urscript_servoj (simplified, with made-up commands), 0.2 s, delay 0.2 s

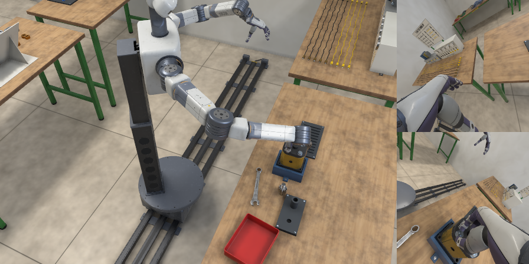R joints 91 68 -103 60 134 -77 -91, 536 -497 180, 0 0 -100, 27 96 0, 4, tips 15 33 124, 16 60 126, 7 45 62, -10 43 56, -22 41 51. L joints 69 44 -52 108 52 -93 49, 591 205 298, 0 0 -100, -100 0 0, 96, tips 15 12 123, 21 -106 124, 4 -106 125, -13 -107 122, -28 -104 102. Torso joints 816. Base. Camera 9 -1438 1372, 9 68 -73, 99 -17 -3
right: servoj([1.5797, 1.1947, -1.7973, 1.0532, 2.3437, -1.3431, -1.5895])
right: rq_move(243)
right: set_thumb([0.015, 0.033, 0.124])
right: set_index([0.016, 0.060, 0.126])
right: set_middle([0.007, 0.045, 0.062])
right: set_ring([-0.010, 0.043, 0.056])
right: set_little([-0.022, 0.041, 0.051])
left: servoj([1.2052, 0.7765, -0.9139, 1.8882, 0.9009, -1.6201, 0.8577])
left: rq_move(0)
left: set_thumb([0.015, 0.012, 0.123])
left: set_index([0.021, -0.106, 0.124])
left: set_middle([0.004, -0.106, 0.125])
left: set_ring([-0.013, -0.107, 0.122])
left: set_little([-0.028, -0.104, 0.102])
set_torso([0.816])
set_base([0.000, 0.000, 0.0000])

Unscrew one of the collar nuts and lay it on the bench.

right: servoj([1.6093, 1.3497, -1.8070, 1.3191, 2.1970, -1.0113, -1.0825])
right: rq_move(224)
right: set_thumb([0.015, 0.028, 0.124])
right: set_index([0.015, 0.065, 0.126])
right: set_ring([-0.011, 0.043, 0.056])
right: set_little([-0.021, 0.041, 0.051])
left: servoj([1.2053, 0.7756, -0.9144, 1.8870, 0.9005, -1.6202, 0.8575])
set_base([0.000, 0.000, -0.0003])
